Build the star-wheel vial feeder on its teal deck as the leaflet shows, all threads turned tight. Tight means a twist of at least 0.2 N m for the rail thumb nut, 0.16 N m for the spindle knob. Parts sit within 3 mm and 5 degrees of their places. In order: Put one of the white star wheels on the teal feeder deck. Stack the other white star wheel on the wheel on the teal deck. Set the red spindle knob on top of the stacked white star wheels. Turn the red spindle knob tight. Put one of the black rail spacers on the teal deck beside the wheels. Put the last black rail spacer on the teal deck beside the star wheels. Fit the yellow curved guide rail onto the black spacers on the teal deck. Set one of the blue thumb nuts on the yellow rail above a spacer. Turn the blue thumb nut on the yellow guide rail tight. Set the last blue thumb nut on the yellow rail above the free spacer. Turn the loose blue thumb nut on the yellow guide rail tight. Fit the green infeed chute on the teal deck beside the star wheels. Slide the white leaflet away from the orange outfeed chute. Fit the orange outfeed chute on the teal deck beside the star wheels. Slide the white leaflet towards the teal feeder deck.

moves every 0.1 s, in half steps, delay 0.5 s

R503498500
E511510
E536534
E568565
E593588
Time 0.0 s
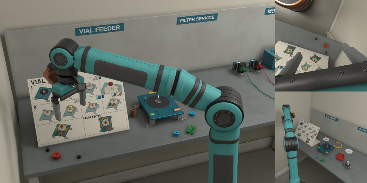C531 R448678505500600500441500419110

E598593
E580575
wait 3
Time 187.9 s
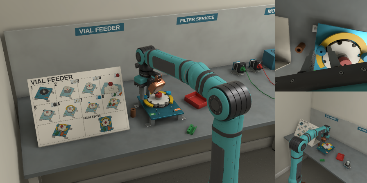C531 R516729612500600500574500567033

hold
R500496497500454500500
R500496497500410500500
R500496497500370500500
R502498499500356500500
R501498497500352500500
R501498498500352500500
R500498498500350500500
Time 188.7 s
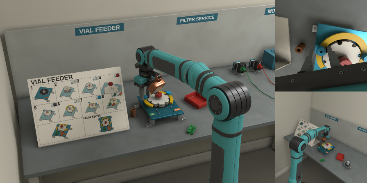C531 R516729612500600499569500572033

R500498498502350500500
R501498498502350501500
R501496498502350501500
R500496497500350500500
R500496497500350500500
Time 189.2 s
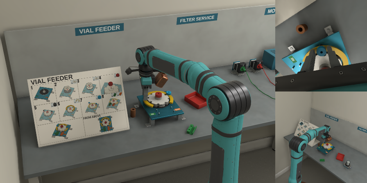C531 R516729612501600499479501598033

R501498497500352500500
R501498498500352500500
R500498498500352502500
R500496498500350502500
R501496498499360502500
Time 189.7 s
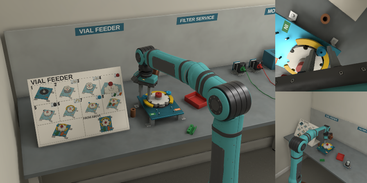C531 R516729612501600500406501533033

R501496498500390500500
R500498497500426500482
hold
R501498497500484500500
hold
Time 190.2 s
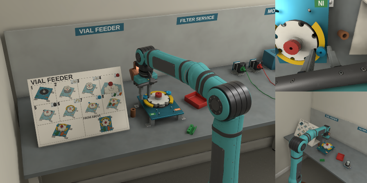C531 R516729612500600500422500437033

hold
hold
R501498497500544500500
R501498497500588500500
R501498497500626500500
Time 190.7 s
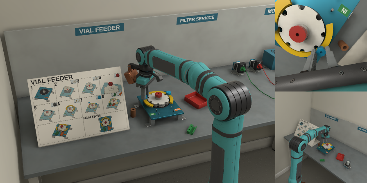C531 R516729612500600500455500411024

R500498497500640500500
R500498497500644500500
R499498497500646500500
R501498496500646500500
R501498496500644500500
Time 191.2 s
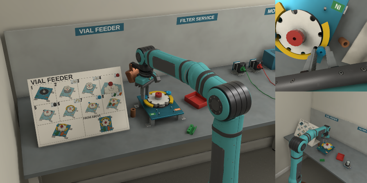C531 R516729612500600500433500425024

R500498496500630500500
R501498498500616500500
R501498497500604500500
R501498497500596500500
R502498496500582500500
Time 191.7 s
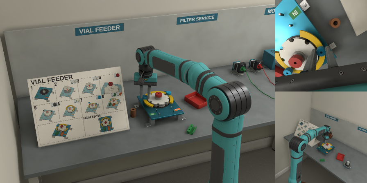C531 R516729612500600500401500514024

R501498496500566500500
R502498497500554500500
R502498497500548500500
R502498496500546500500
R502498496500546500500
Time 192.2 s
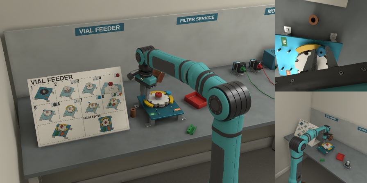C531 R516729612500600500438500579024

R501498496500546500500
R501498496500546500500
R501498496500546500500
R503498496500544500500
R502498496498534500500
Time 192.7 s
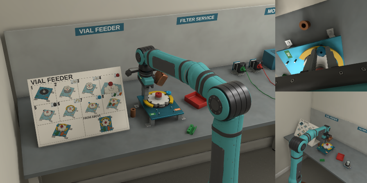C531 R516729612500600500471500596024

hold
hold
hold
hold
R502498496500502498510
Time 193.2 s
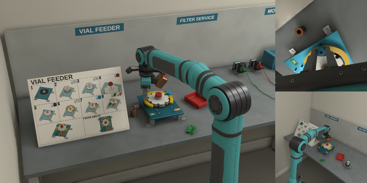C531 R516729613500600500501500600024

R502498496500502498509
hold
R500498498500500500500
hold
hold
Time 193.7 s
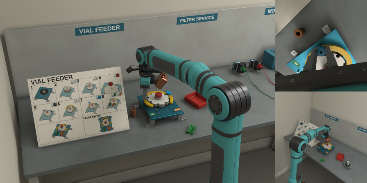C531 R516729613500600500507500600025

R500478496
R503460492502496500517
R518446469504488498500
R536448441510478495500
R557460405518464491500
R575474380526450485500
R595484368527436477500
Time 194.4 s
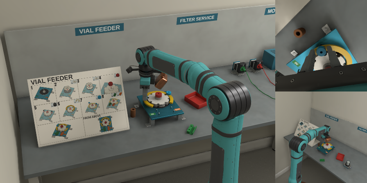C531 R516729612500600500507500600033

R613492372525428468500
R629494390520424461500
R642498409515424457500
R654500431513424455500
R660510447512424456500
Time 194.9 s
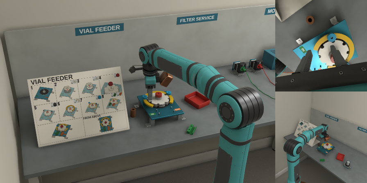C531 R523721601504600508491493599050

R647538462511428461500
R625570471510434468500
R586594483510444478500
R553602491509456486500
R526588496509470492500
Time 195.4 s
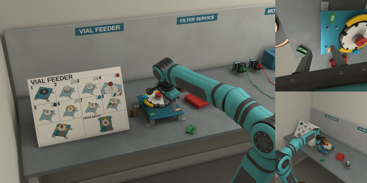C531 R548720580519594527441489580050

R511566499506480495500
R504538500
hold
R502506499
hold
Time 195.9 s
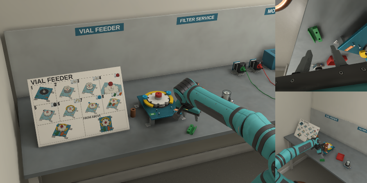C531 R571733574522588543412499547050

hold
hold
hold
hold
R501500502
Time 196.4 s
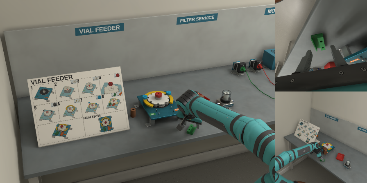C531 R572741574520586547408500539050

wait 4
R502500499502502499500
R504506498502504499500
R506510498501506502500
R506512498501506502500
R504510498
R502510499
